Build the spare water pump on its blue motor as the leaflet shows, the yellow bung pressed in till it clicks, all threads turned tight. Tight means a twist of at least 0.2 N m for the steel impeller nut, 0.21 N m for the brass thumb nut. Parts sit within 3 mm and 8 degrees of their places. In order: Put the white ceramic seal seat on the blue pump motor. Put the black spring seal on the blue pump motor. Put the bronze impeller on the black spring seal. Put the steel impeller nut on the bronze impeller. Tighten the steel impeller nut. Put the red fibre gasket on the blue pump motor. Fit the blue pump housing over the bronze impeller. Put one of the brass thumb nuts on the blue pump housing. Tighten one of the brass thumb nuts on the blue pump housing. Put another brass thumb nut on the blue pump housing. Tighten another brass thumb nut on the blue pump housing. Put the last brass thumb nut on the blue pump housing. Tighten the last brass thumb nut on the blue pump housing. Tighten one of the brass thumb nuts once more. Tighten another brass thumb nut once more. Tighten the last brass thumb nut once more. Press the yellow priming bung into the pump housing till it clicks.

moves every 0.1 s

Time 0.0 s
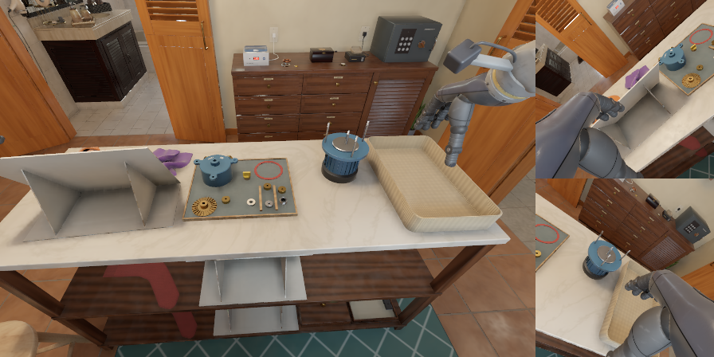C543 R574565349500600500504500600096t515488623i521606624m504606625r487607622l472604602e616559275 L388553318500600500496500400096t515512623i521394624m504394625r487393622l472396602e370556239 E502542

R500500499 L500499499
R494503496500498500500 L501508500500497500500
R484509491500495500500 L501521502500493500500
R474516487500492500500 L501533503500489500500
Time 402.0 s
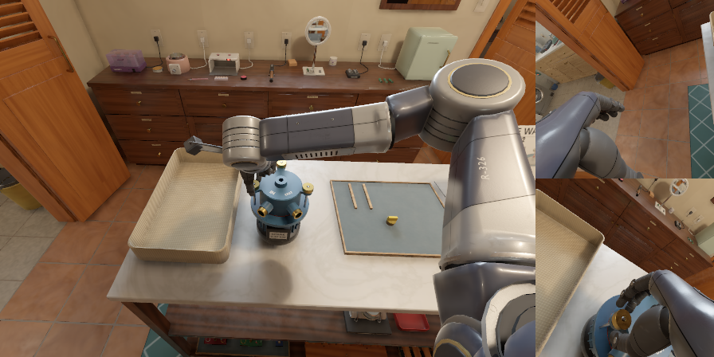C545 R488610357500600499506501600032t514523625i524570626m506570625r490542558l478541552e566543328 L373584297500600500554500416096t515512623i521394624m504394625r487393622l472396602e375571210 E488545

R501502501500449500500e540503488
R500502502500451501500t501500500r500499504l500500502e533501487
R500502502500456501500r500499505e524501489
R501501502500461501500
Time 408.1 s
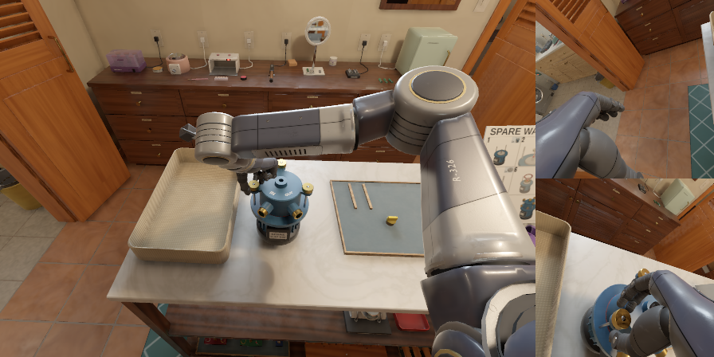C545 R488610357500600500545500589032t515524624i524570625m506571625r490540566l478539559e555546331 L373584297500600500554500416096t515512623i521394624m504394625r487393622l472396602e375571210 E488545

R502503502500451501500
R502503502500449501500e542497489
R501503502500449501500
R500502502500450500500m500499500e536500486
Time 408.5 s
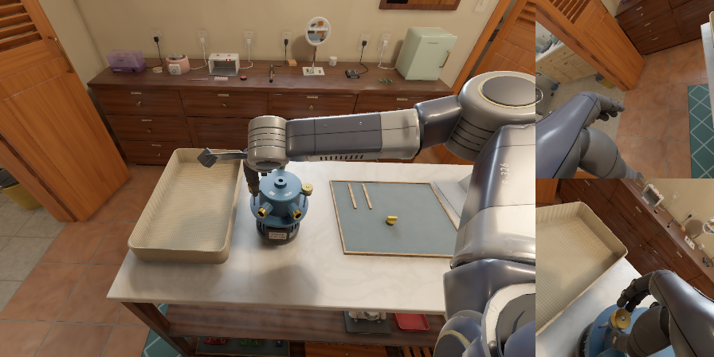C545 R488611357500600500472500596033t515524624i524570625m506572626r490540566l478539559e575547326 L373584297500600500554501416096t515512623i521394624m504394625r487393622l472396602e375572210 E488545

R500501502500454501500e525499488
R500500502500459501500m500499499
R500500502500462501500
R501502502499463501500
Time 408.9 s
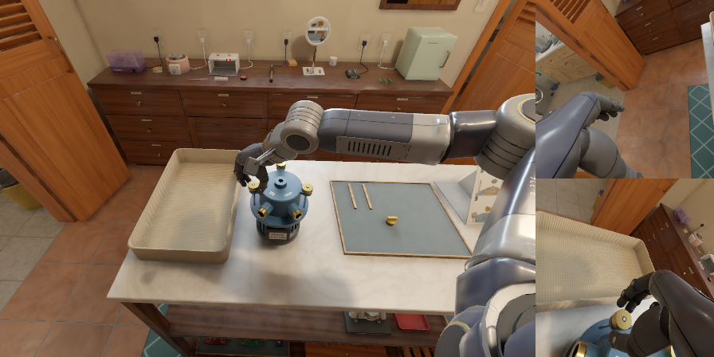C545 R487611357500600500420500560032t516523625i524570625m506570625r490540566l478539559e585553322 L373584296500600500554500416096t515512623i521394624m504394625r487393622l472396602e375572210 E488545

R502502503499463500500e499518503
R503502505500462500500t497500500
R503502505500458500500t494499500e482521511
R502503503499454500500e471517515
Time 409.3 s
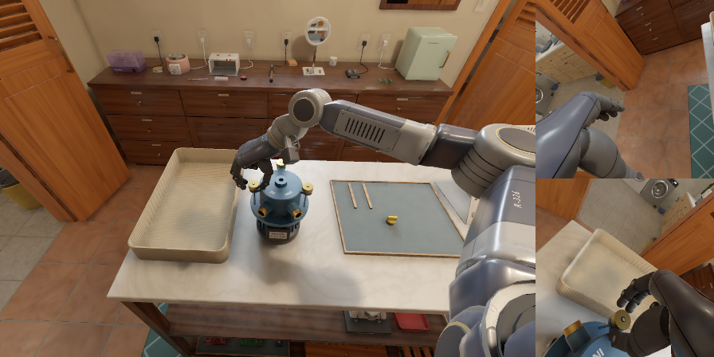C545 R488610357500600500400500505031t516525624i524570625m506570625r490540566l478539559e583565324 L373584297500600500554501416096t515512623i521394624m504394625r487393622l472396602e375571210 E488545

R501503503500451500500t498498500
R500503502500448500500t498498500e454501517
R500503502500447500500
R500503502499451500500
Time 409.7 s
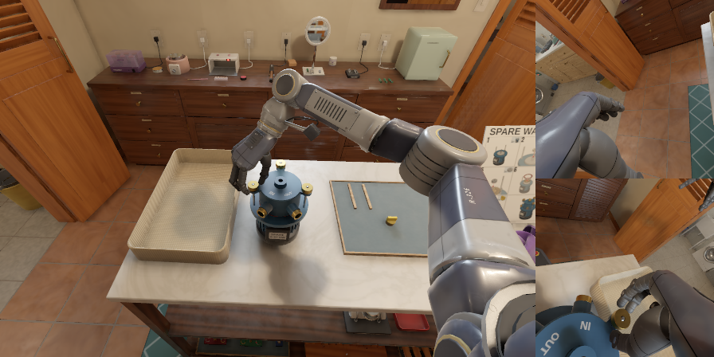C545 R488610357499600501425500434032t515524624i524570625m506570625r490540566l478539559e565568331 L373584297500600500554501416096t515512623i521394624m504394625r487393622l472396602e375572210 E488545

R500502502499470499500
R500503502500489499500
R502503502t499499500
Rt500503500i500497500m500496500
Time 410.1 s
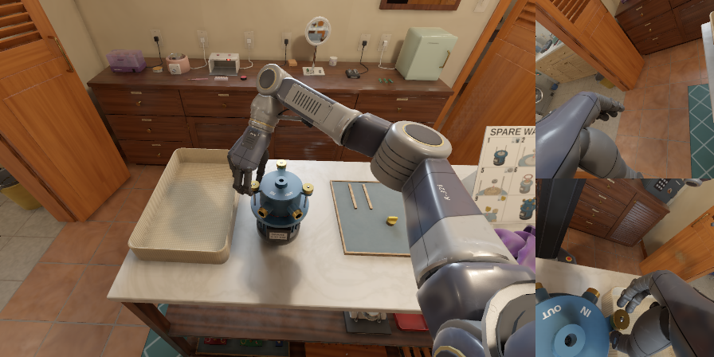C545 R488610357499600500445500416032t514523624i524570625m506570625r490540566l478539559e556568332 L373584296500600500554500416096t515512623i521394624m504394625r487393622l472396602e375572210 E488545

Rt501504500i500496500
Rt502504500i500496500m500495500
Rt502505500i500496500m500495500
Ri500496500m500495500
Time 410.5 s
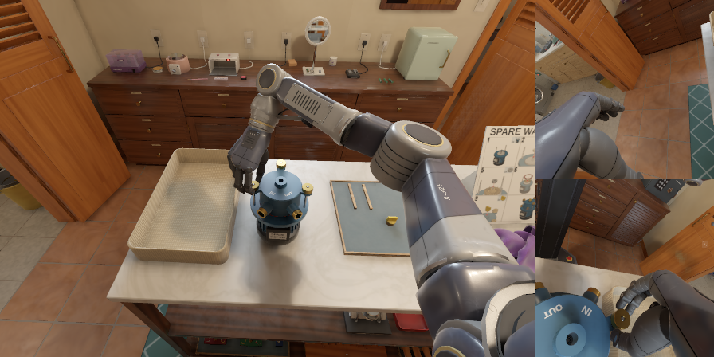C545 R488610357500600500445500416025t514526624i524566625m506565625r490540566l478539559e556567332 L373584296500600500554500416096t515512623i521394624m504394625r487393622l472396602e375572209 E488545

Rt501505500i500496500m500501500
Rt501502500i499500500m500499500
Rt501507498i500499499m500496498r500500499
Rt502511497i499496499m500494498r500500497l501500497
Rt502514496i499494498m500493497
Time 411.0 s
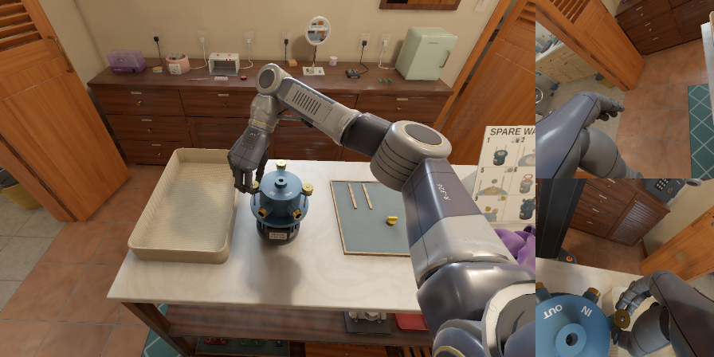C545 R488610357500600500445500416021t514528624i523564625m506564625r490540564l479539558e556567332 L373584296500600500554500416096t515512623i521394624m504394625r487393622l472396602e375572209 E488545

R501503502499504500500t502512497r500500497e503493500
R501503502499522500500t502513497r500500497l501501498
R501503502500542500500l501501498
R501503502500551500500r500500497l500500498e550499487
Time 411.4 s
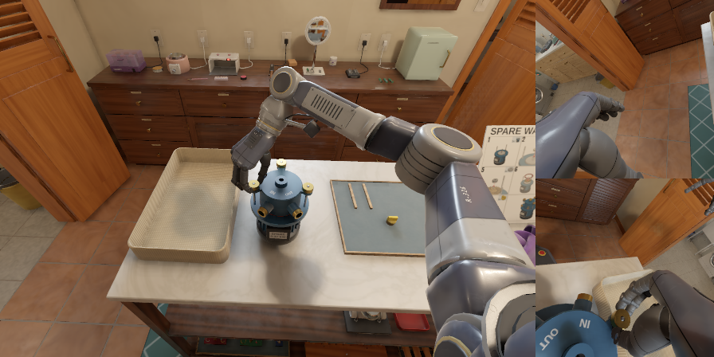C545 R488610357501600501416501446021t514529624i523564625m506564625r490540561l479540555e566568331 L373584296500600500554500416096t515512623i521394624m504394625r487393622l472396602e375571210 E488545

R501503502499553501500t502512497l500500498
R501503502499552501500r500501497l500500498e539482485
R500503502500550501500e529466486
R500503502500545501500l500501498e517457489
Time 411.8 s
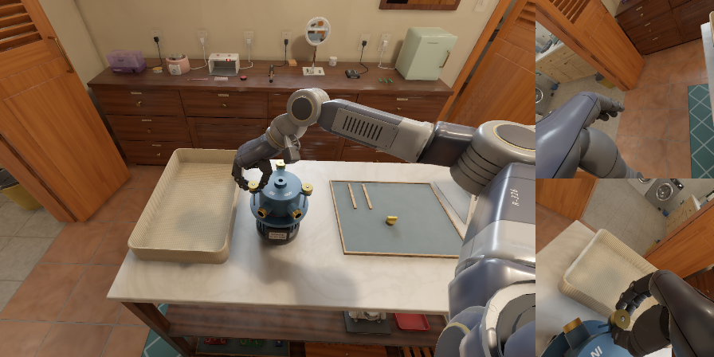C545 R488611358501600500402501518021t514529624i523564625m506564625r490541558l479540553e583562324 L373584297500600500554500416096t515512623i521394624m504394625r487393622l472396602e375572210 E488545

R501503502500540501500
R501503502500537501500t503512497r499501499e494450494
R501503502500535501500e488458497
R501503502500535501500e485481503
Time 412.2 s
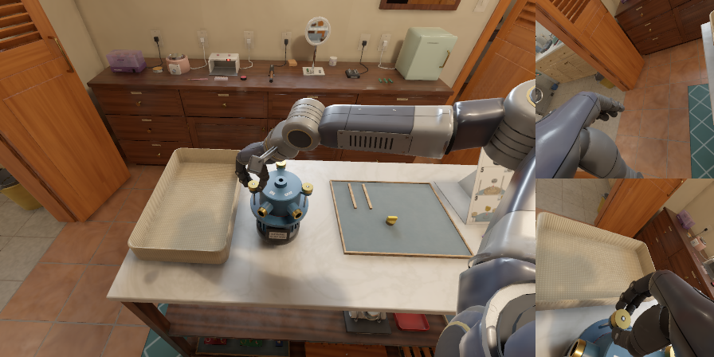C545 R488610357500600500426500567020t514529624i523564625m506564625r490542557l478541551e584546321 L373584297500600500554500416096t515512623i521394624m504394625r487393622l472396602e375572210 E488545

R501503502500536500500r500502499l500501500e482492508
R501503502500540500500
R500502502500545500500
R500502502500549500500e449485514
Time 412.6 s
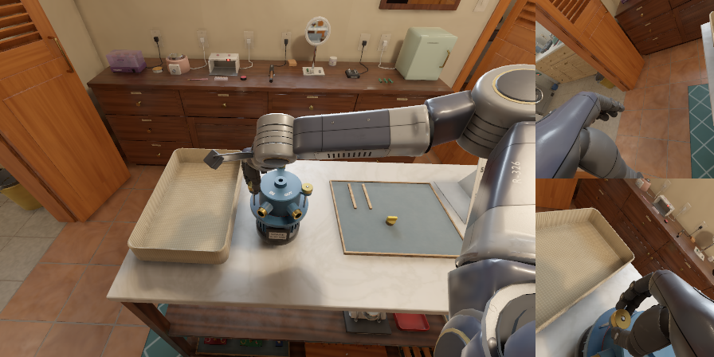C545 R487611357499600499479500598021t514529624i523564625m506564625r490543556l478542551e575544325 L373584297500600500554501416096t515512623i521394624m504394625r487393622l472396602e375571210 E488545

R500502502500551500500
R501502502500552499500e440495511
R501502502500551499500t502511497i500496499m500494498
R502503501500535499500t502504499i500499500m499497499
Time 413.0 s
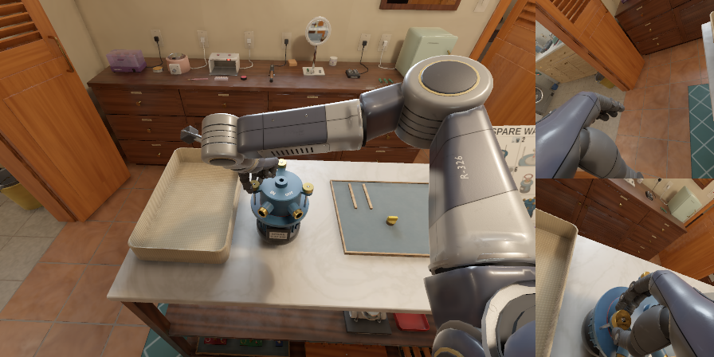C545 R488610358499600501551500586020t513529624i523563624m507564625r490543556l478542551e555543330 L373584297500600500554500416096t515512623i521394624m504394625r487393622l472396602e376571210 E488545

R502503501499514499500t501500500i500501500m499500500
R502503501499503500500t501498500i500503500m500502500
Rt501497500i500504500m500503500
Rt500497500i500504500m500504500
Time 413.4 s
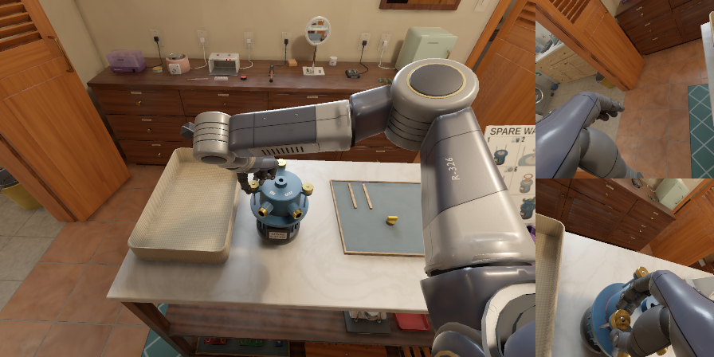C545 R488610357499600500556500583026t514525624i523566625m506566624r490543556l478542551e551544330 L373584297500600500554501416096t515512623i521394624m504394625r487393622l472396602e375571210 E488545

Ri500502500
Rm500503501
Rm500503501
hold
Rm500503501
hold
Rm501503502
R501502502500499500500
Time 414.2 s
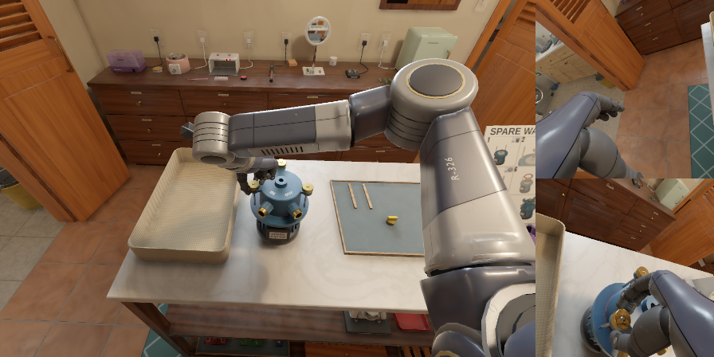C545 R488610357500600500556500583030t514524624i523568625m506568625r490543556l478542551e551544330 L373584297500600500554500416096t515512623i521394624m504394625r487393622l472396602e375571210 E488545

R501502502500483500500e506490497
R501503502500462500500m500503501
R502503502500451500500e539491492
R502503502499448501500
